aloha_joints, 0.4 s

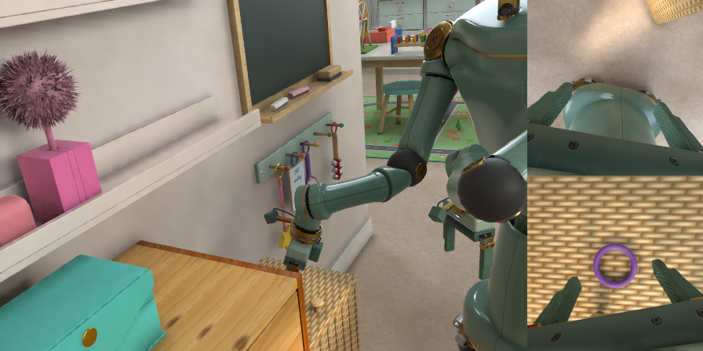R joints 54 -13 -16 68 14 -104 82, 674 -96 501, 29 -16 -94, -50 -87 0, 96. L joints 99 16 -119 132 83 -93 152, 330 59 550, 0 0 -100, 0 -100 0, 110. Torso joints 63. Camera 923 891 1167, -20 -91 -37, -96 26 -12
[1.732, 0.279, -2.072, 2.307, 1.444, -1.628, 2.657, 1.00, 0.945, -0.232, -0.282, 1.183, 0.252, -1.814, 1.433, 0.87, 0.063]

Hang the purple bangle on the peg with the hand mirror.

[1.732, 0.279, -2.072, 2.307, 1.444, -1.628, 2.656, 1.00, 0.991, -0.200, -0.303, 1.046, 0.242, -1.679, 1.413, 0.75, 0.063]
